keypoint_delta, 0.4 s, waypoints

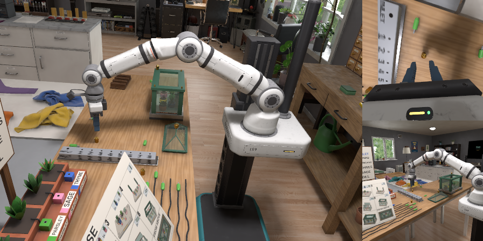R -301 648 1027, -1 100 0, -35 0 94, 32. Base. Camera 733, 4 50 86, 100 -8 0

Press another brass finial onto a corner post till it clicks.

R500518502
